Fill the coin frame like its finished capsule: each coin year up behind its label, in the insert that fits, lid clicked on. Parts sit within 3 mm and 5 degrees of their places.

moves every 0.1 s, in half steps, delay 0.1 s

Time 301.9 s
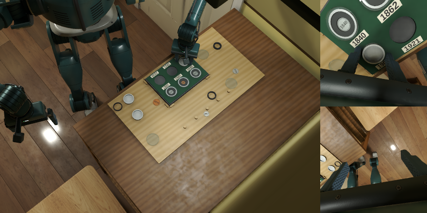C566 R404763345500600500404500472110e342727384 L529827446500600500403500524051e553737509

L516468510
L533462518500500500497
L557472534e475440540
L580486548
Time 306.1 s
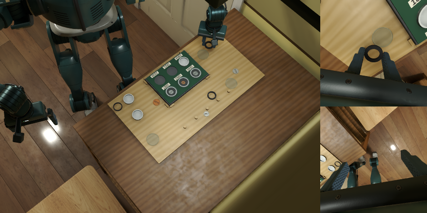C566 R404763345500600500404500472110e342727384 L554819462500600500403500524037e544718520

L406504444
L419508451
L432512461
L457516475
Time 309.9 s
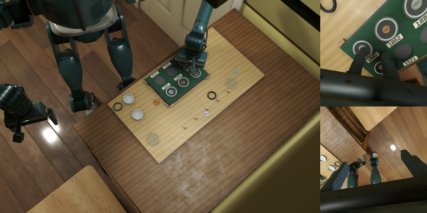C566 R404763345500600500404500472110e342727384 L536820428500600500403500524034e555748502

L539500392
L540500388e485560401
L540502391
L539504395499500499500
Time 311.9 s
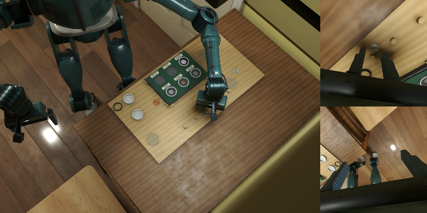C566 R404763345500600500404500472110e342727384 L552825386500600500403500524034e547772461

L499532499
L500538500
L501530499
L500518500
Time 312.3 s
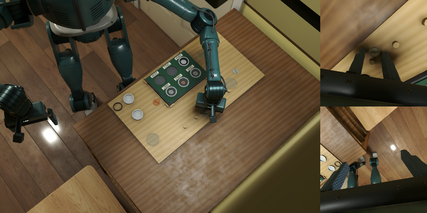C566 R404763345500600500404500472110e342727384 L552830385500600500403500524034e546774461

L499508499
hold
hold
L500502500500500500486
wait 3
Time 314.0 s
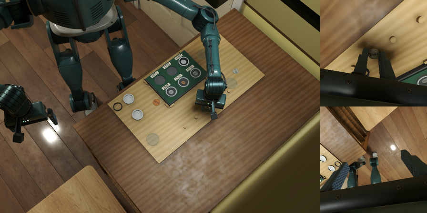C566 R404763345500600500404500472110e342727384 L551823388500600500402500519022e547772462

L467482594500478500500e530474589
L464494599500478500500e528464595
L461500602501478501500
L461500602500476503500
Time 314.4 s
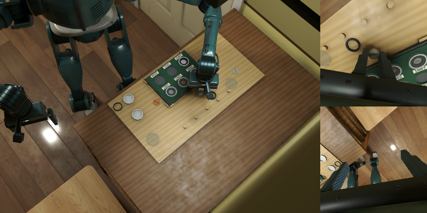C566 R404763345500600500404500472110e342727384 L544819407501600499400501504022e553767480

L463502601500476503500
L464502602501478501500
L464502599501478501500
L464504596501478501500
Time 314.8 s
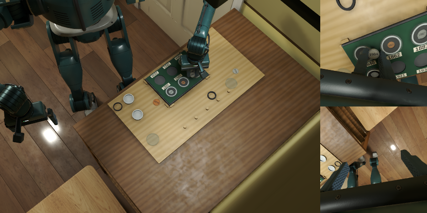C566 R404763345500600500404500472110e342727384 L536820428501600500401501487022e555753498

L469508582501478501500
L475512568500478503500
L486514543499482501500
L493514521500488500500
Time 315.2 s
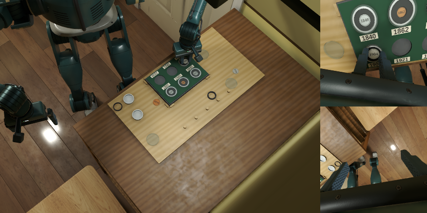C566 R404763345500600500404500472110e342727384 L530821445500600500404500471022e553736509

L497510509
L499506504501498501500
hold
hold
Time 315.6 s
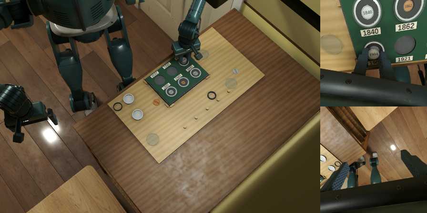C566 R404763345500600500404500472110e342727384 L529823447500600500405500467022e552734509

hold
L499506499
L500514500500498500500
L500514500
L500510500
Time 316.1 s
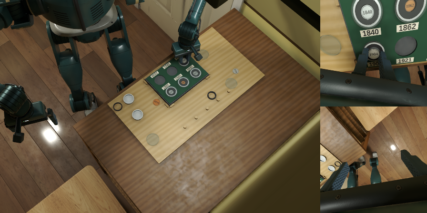C566 R404763345500600500404500472110e342727384 L529825447500600500406500467022e553735509

hold
hold
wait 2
L499500501
hold
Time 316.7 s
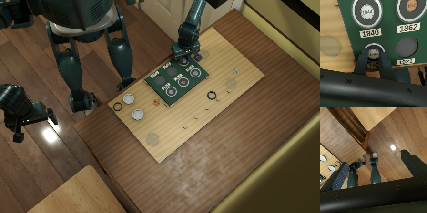C566 R404763345500600500404500472110e342727384 L529826447500600500406500467022e553735509

hold
hold
L500500500500500500506
hold
hold
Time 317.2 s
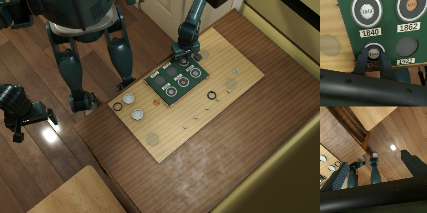C566 R404763345500600500404500472110e342727384 L529826447500600500406500467028e553735509

hold
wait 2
L500490500
L503480500
L521472510
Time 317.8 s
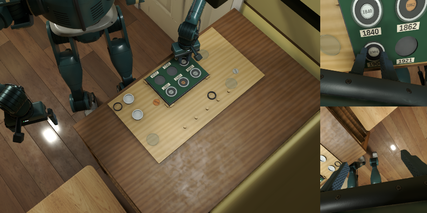C566 R404763345500600500404500472110e342727384 L529824447500600500406500467028e553735509

L543470522500500500533
L570478535500498500500
L585492542
L582510542500498500500
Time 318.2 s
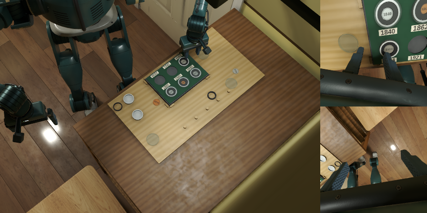C566 R404763345500600500404500472110e342727384 L540820452500600500406500466046e549724513

L567520535
L541524521501498499500
L518522510
L503514503500498500500
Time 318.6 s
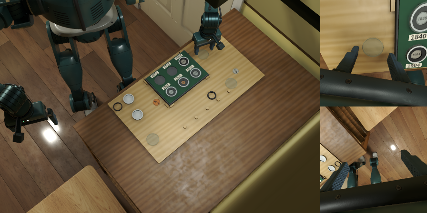C566 R404763345500600500404500472110e342727384 L551824458500600500406500465061e547720515

hold
hold
hold
hold
L501516499
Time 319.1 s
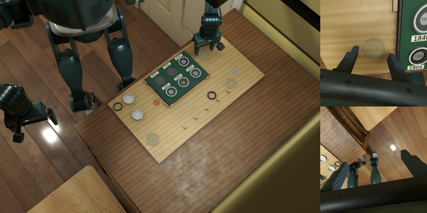C566 R404763345500600500404500472110e342727384 L551825458500600500407500464061e547720515

L500530500
L500534500
L500526500
L499516501
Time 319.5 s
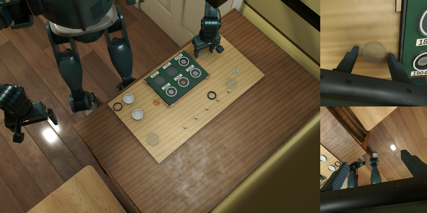C566 R404763345500600500404500472110e342727384 L552830458500600500407500464061e549723514

L500506500
hold
hold
L500500500500500500476
hold
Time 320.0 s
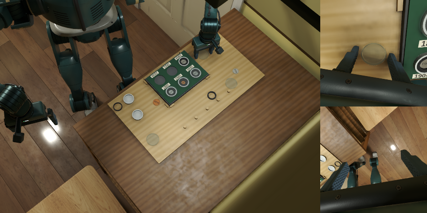C566 R404763345500600500404500472110e342727384 L552832458500600500407500464061e549725513

hold
hold
hold
hold
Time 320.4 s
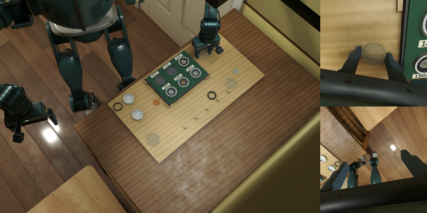C566 R404763345500600500404500472110e342727384 L552832458500600500407500464050e549725513

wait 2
L500492500
L500482500
L499464499e490484513
L490452496e486476520
L466450483
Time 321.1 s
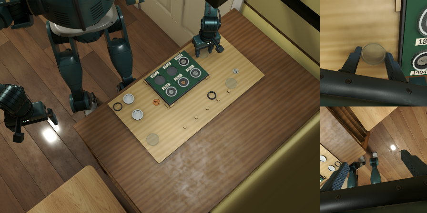C566 R404763345500600500404500472110e342727384 L552828458500600500407500464050e548723514

L445458471
L428476462
L422494460
L432508464
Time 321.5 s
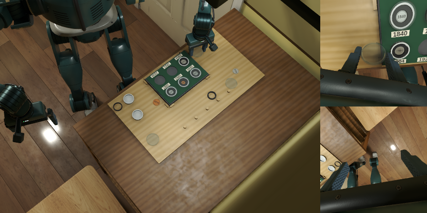C566 R404763345500600500404500472110e342727384 L541819453500600500407500464050e548722515

L449514472
L469518483
L484516493
L494510497
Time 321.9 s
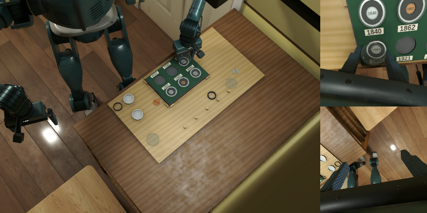C566 R404763345500600500404500472110e342727384 L530821447500600500407500464050e552732510

hold
hold
hold
hold
L501508501496500507500
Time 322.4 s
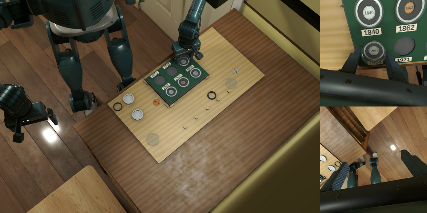C566 R404763345500600500404500472110e342727384 L529823446500600500407500464050e552734509

L504514501493500516500
L503514500494500514500
L500510500497500509500
L497506500499500501500
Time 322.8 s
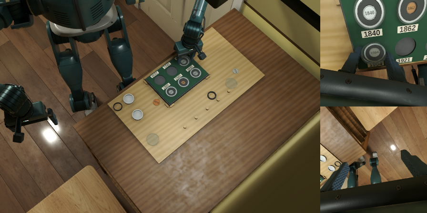C566 R404763345500600500404500472110e342727384 L530825446492600497407491464050e552731510

L496502499500500497500
L496504499504500490500
L500506500507500484500
L501504499506500486500
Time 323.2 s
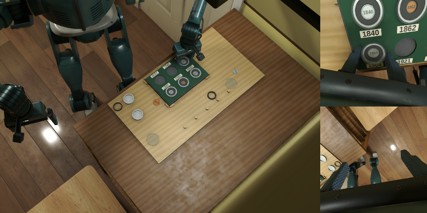C566 R404763345500600500404500472110e342727384 L529826446496600498407495464050e552733510

hold
L500500500
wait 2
L500506500
L500512500
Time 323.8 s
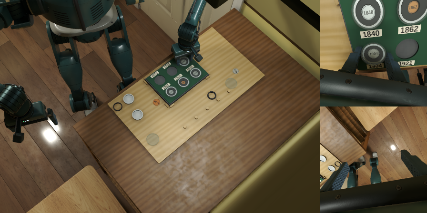C566 R404763345500600500404500472110e342727384 L529826446500600500407500464050e553736508

L500516500
L500518500
L500522500
L500522500
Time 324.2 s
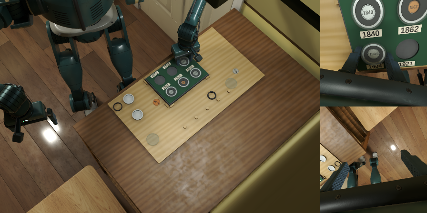C566 R404763345500600500404500472110e342727384 L529827446500600500407500464050e553736508

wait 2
L501512501
L501504501501500501510
L501502501500500500506
hold
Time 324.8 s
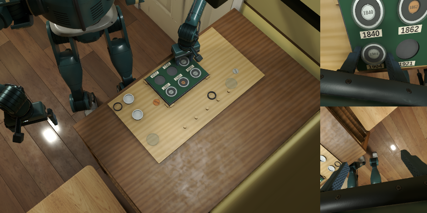C566 R404764345500600500404500472110e341727384 L529827446500600500407500464057e553736508

hold
hold
hold
L500490500
L497480497
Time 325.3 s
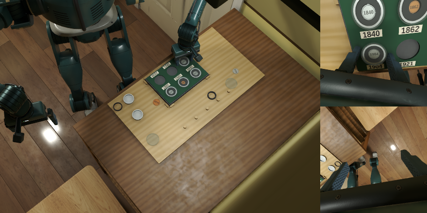C566 R404763345500600500404500472110e342727384 L529827446500600500407500464056e553736508

L489468486
L477464472
L457476449
L442490428
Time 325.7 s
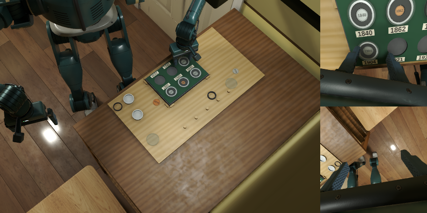C566 R404763345500600500404500472110e342727384 L526820442501600500407500464056e553737508

L434498418
L433500414e488628395
L430500414e475610388
L430500414500500500500e464590386
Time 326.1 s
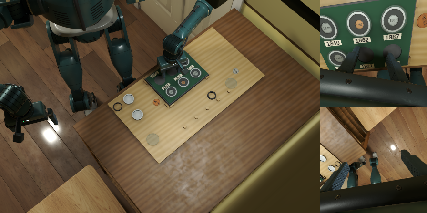C566 R404763345500600500404500472110e342727384 L512820425501600500407500465056e554763491

L430502417
L430500417
L432500418e457522396
L433500417499500501500e460496398
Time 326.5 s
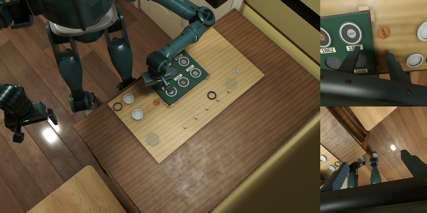C566 R404763345500600500404500472110e342727384 L498820407500600500407501464056e545779467

L433502417e455488403
L436506420e447498414
L446512432e447506434
L456518445
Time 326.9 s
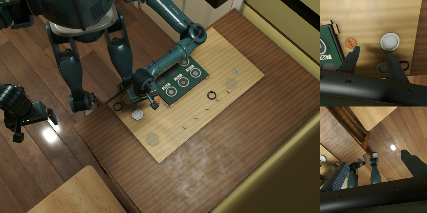C566 R404763345500600500404500472110e342727384 L485820390500600500407500464056e536779446

L473520468
L487520485
hold
L500504500500500500500
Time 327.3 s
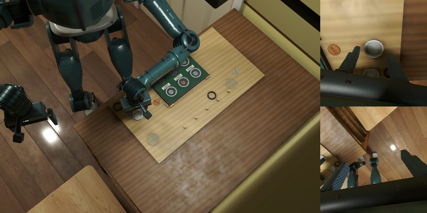C566 R404763345500600500404500472110e342727384 L480824384500600500407500464056e529780440

hold
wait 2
L500514500
L500528500
L501532501
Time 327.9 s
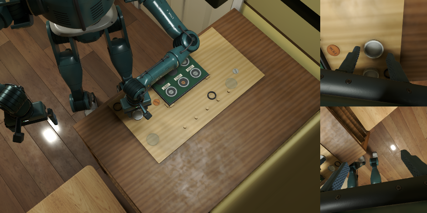C566 R404763345500600500404500472110e342727384 L480825384500600500407500464056e529781440

L501524501
L500514500
L500506500
hold
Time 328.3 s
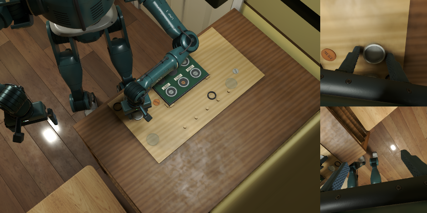C566 R404763345500600500404500472110e342727384 L480830384500600500407500464056e528783441

L500500500500500500482
hold
hold
hold
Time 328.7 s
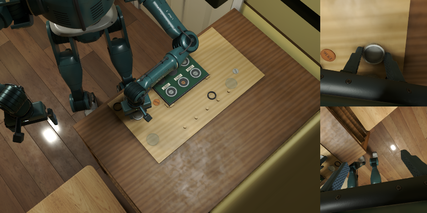C566 R404763345500600500404500472110e342727384 L480831384500600500407500464045e528783441

hold
L500500500500500500493
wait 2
L500492500
L500480500
L504460504
L510448513
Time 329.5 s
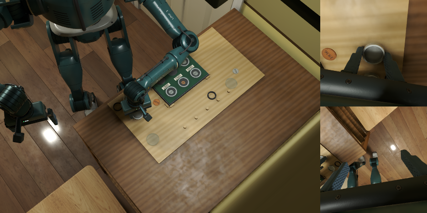C566 R404763345500600500404500472110e342727384 L480829384500600500407500464045e528782441

L526452537
L544464560
L556480577
L560492582
